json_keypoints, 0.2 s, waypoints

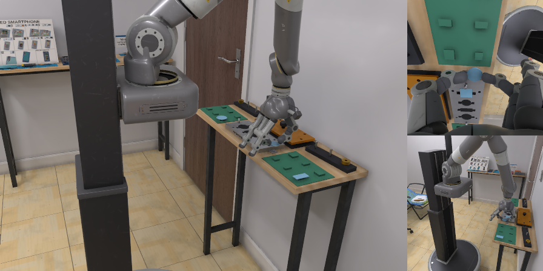R 481 61 902, 0 2 -100, -100 -10 0, 28, tips 0 -27 158, 30 104 172, 0 23 160, -30 106 171. Base. Camera -132 -935 1427, 31 86 -40, 95 -32 3
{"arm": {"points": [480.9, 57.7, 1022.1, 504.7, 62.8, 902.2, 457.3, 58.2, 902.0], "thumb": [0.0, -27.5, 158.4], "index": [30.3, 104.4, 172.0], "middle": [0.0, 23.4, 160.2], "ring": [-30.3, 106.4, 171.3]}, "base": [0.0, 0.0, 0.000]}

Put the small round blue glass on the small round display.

{"arm": {"points": [486.6, 102.4, 1024.9, 501.3, 113.0, 905.2, 468.4, 109.7, 905.4], "thumb": [0.0, -22.4, 156.0], "index": [30.3, 99.6, 174.9], "middle": [0.0, 15.3, 156.9], "ring": [-30.3, 108.9, 169.7]}}
